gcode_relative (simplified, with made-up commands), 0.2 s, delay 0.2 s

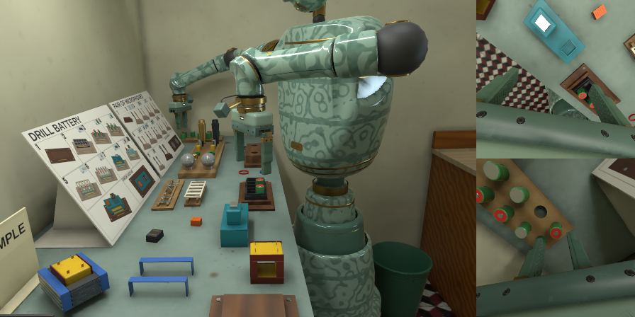R 309 -709 881, -1 1 -100, 87 49 0, 35. L 449 219 960, 0 0 -100, 0 -100 0, 110. Base. Camera 827 879 1198, -44 -85 -29, -88 47 -3

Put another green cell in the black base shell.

T1 G91 G1 X0.2 Y-0.2 Z-10.5 A0.1 B-0.5 C0.0 S35.0
